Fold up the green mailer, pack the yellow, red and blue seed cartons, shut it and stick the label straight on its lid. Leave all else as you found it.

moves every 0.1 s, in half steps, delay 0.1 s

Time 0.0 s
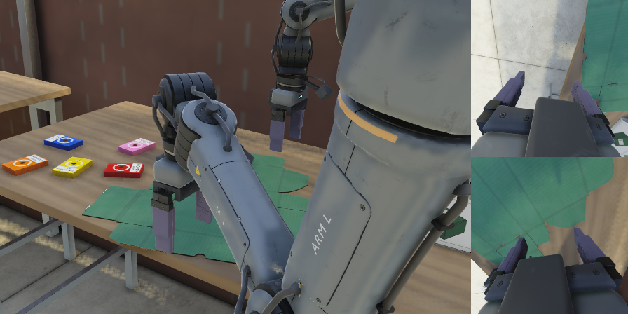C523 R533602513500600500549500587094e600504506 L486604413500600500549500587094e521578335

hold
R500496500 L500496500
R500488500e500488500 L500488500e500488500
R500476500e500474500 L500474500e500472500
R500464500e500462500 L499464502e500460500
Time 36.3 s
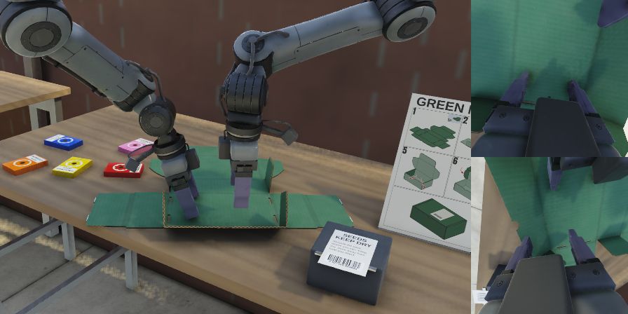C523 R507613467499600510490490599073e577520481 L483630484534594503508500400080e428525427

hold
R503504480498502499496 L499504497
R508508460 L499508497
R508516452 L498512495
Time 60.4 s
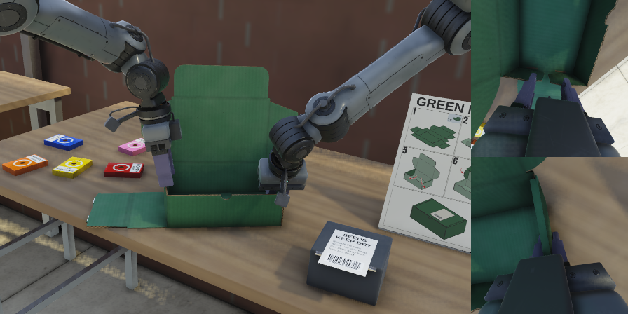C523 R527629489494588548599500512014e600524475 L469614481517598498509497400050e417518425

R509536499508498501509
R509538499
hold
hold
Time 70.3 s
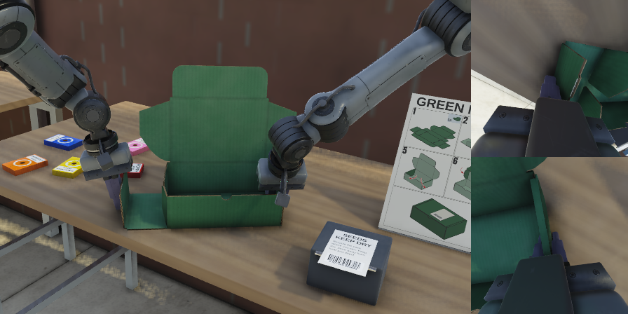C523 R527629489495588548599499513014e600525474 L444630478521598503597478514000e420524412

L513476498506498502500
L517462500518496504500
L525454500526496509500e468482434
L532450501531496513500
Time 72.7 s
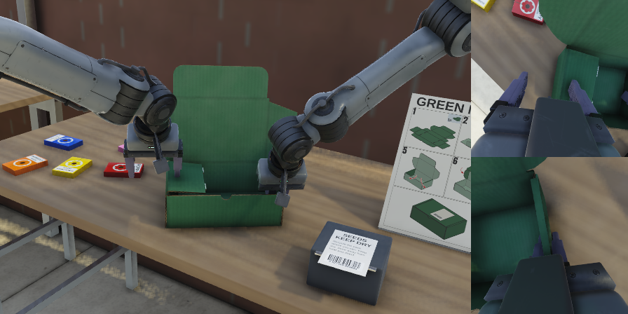C523 R527629489495588548599498513014e600525474 L464610481493586550599500514082e418522391

L539516503
L535518502
L525520500
L511522498
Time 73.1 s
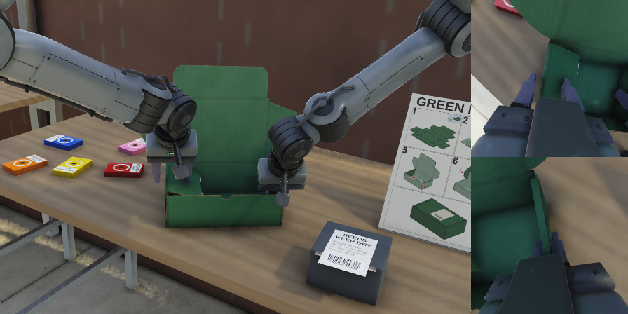C523 R527629489495588548599498513014e600525474 L472613482493586550599500514052e422526394

L503524499
L499526497500500500500
L497528497e506504508
L495534496500500500477
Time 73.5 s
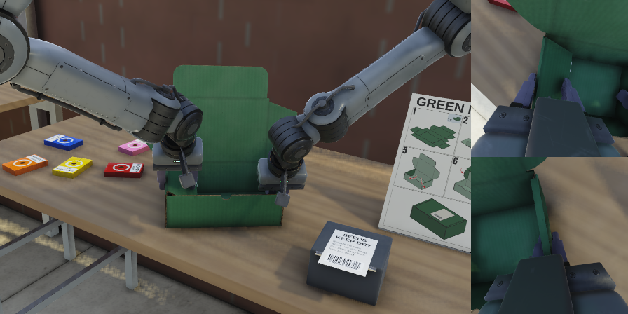C523 R527629489495588548599498513014e600525474 L473617482493586550599500514053e425528395

L488530498
L482530496
L484526497
L488524498500500500465
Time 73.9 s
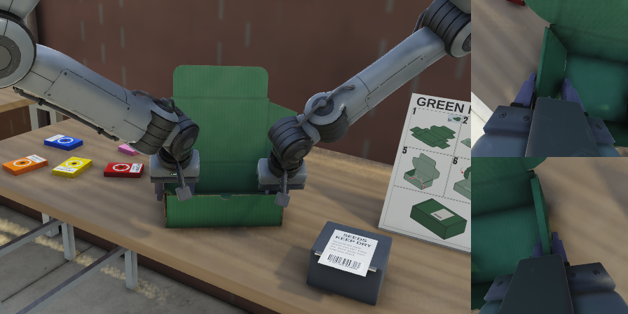C523 R527629489495588548599498513014e600525474 L472624482493586550599500514047e427529396

L491514497
L497506497
L499506497
L499506497499500502500
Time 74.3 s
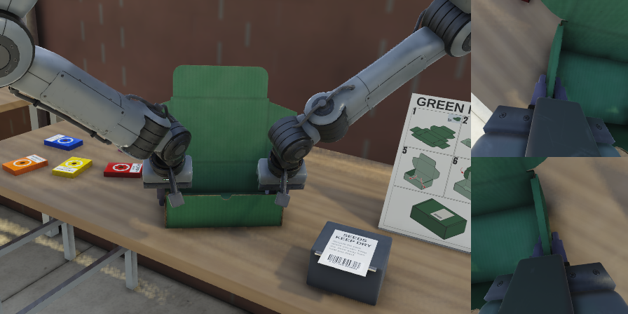C523 R527629489495588548599498513014e600525474 L469626482494586550599499514016e426528395

L499506497499500502495
hold
hold
hold
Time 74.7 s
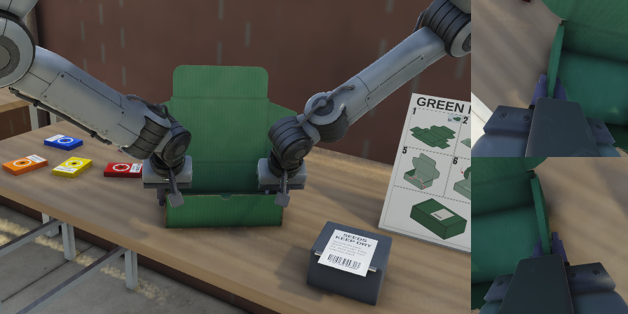C523 R527629489495588548599498513014e600525474 L469627482493586550599500514015e426528396

hold
hold
hold
L501504498
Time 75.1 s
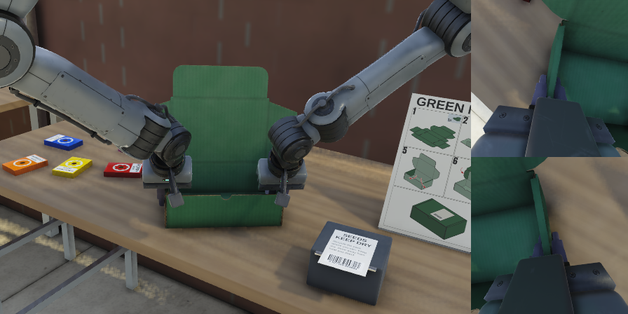C523 R527629489495588548599498513014e600525474 L469627482493586550599500514014e426528396

hold
hold
hold
hold
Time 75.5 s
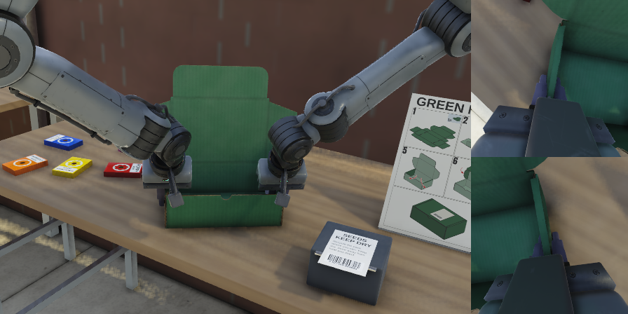C523 R527629489495588548599498513014e600525474 L469627482493586550599500514014e426528396

L501510498500500500508
L501518498
L501524496
L501530496
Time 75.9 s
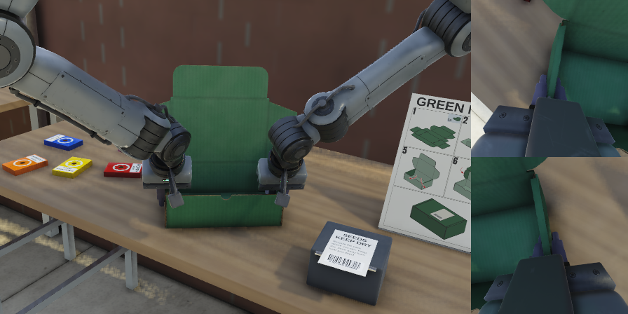C523 R527629489495588548599498513014e600525474 L469627482493586550599499514014e427528396

L499534496
L499534497502502501508
L499534497
L497536497
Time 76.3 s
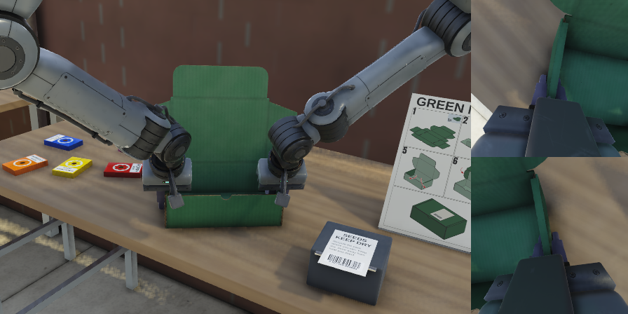C523 R527629489495588548599498513014e600525474 L469629481493588547599500514014e427529396

L497536497508502501500
hold
hold
hold
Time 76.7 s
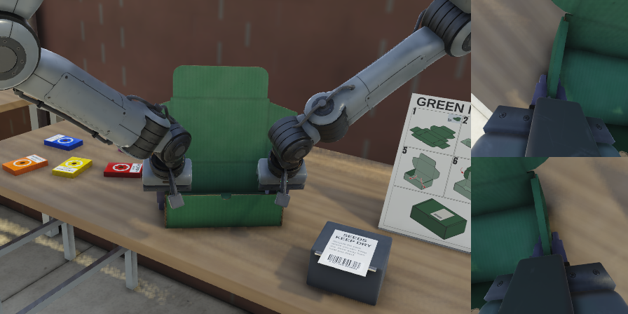C523 R527629489495588548599498513014e600525474 L469629481493588546599500514014e428529396

hold
hold
R502510501 L498524499510502501507
R503500499510500497518e481496510 L500516500
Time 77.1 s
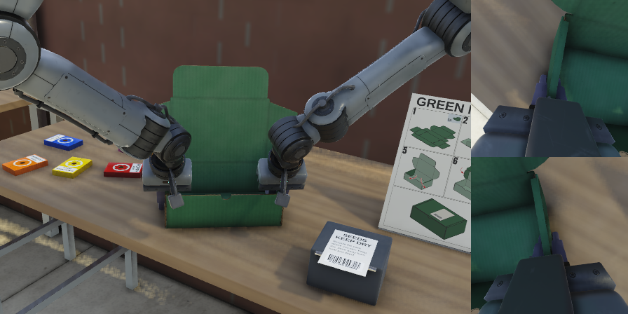C523 R527629489495588548599498513014e600525474 L469629481493588546599500514014e428529396

R503498499 L500514500
L499514502
hold
hold
